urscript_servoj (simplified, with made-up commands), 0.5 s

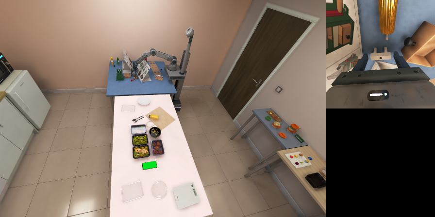R joints 10 68 12 66 -40 45 -94, 734 -107 36, 12 -29 -95, 90 43 -1, 76. Torso joints 593. Base. Camera 877 2085 1430, -25 -65 -72, -97 22 13
servoj([0.1783, 1.1794, 0.2122, 1.1446, -0.6956, 0.7859, -1.6377])
rq_move(80)
set_torso([0.593])
set_base([0.000, 0.000, 0.0000])

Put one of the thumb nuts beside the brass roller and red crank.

servoj([0.1884, 1.0597, 0.2265, 1.2276, -0.6649, 0.8289, -1.6228])
